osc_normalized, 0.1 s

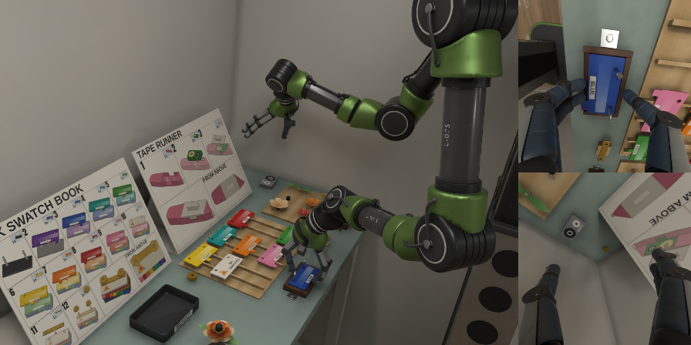R 617 -268 1032, 43 -4 -90, 53 82 22, 126, tips 0 -75 146, 12 74 147, -12 74 147. L 309 88 853, 0 -1 -100, 100 2 0, 52, tips 0 34 145, 12 -35 146, -12 -35 147. Base. Camera -7 1119 1675, 37 -81 -46, -88 -46 9

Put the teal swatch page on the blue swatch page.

[0.000, 0.000, 0.000, 0.000, 0.000, 0.000, -1.00, 0.000, 0.000, 0.000, 0.000, 0.000, 0.000, 0.000, 0.000, 0.000, 0.000, 0.000, 0.037, 0.000, 0.000, 0.000, 0.16, 0.000, 0.000, 0.000, 0.000, 0.000, 0.000, 0.000, 0.000, 0.000, 0.000, 0.000, 0.000]
